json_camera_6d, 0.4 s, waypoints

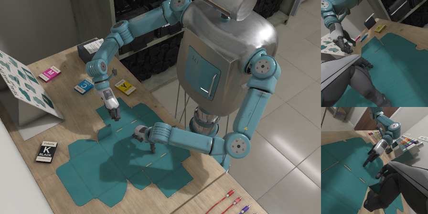R -213 40 1377, -10 72 69, 55 62 -56, 26, tips 17 18 106, 16 75 107, 6 44 75. L -75 156 1364, -6 63 77, 74 55 -39, 73, tips 15 14 122, 15 -105 124, 6 -43 74. Base. Camera 1169, 5 -63 -77
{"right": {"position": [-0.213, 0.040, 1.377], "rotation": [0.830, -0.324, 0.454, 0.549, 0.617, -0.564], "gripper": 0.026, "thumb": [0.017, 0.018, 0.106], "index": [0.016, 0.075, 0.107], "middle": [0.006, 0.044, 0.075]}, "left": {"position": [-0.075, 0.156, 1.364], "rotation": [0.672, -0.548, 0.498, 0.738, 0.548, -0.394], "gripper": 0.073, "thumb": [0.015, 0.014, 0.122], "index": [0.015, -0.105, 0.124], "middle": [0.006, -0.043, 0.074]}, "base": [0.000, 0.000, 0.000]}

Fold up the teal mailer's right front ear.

{"right": {"position": [-0.155, 0.012, 1.441], "rotation": [0.841, -0.390, 0.374, 0.540, 0.628, -0.561], "gripper": 0.027, "thumb": [0.017, 0.018, 0.106], "index": [0.016, 0.076, 0.107], "middle": [0.006, 0.043, 0.075]}, "left": {"position": [-0.074, 0.163, 1.372], "rotation": [0.675, -0.551, 0.490, 0.736, 0.547, -0.399], "gripper": 0.057, "thumb": [0.014, 0.000, 0.125], "index": [0.015, -0.103, 0.125], "middle": [0.006, -0.043, 0.075]}, "base": [0.000, 0.000, 0.000]}
